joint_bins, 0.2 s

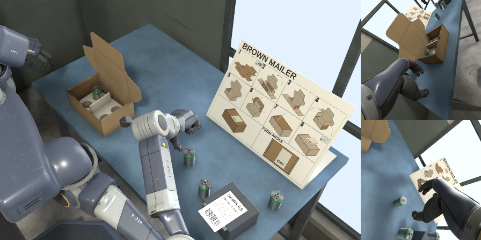R joints 73 84 -69 131 66 -76 27, 425 -217 969, 23 -14 -96, 89 43 15, 58, tips 15 10 124, 24 83 125, 6 83 125, -10 40 66, -21 39 60. L joints 107 48 -46 111 98 -108 -56, 297 397 926, 25 -2 -97, -63 75 -18, 45, tips 15 -17 125, 24 -77 125, 6 -77 126, -10 -40 66, -21 -39 60. Torso joints 474. Base. Camera -82 -747 1864, 45 49 -75, 73 -68 0

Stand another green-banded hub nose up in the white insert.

166 106 113 127 117 140 99 155 128 128 128 128 128 128 128 128 128 128 128 128 128 128 128 128 128 128 128 128 128 128 121 128 128 128 128 128 128 128 128 128 128 128 128 128 128 128 127 128 128 128
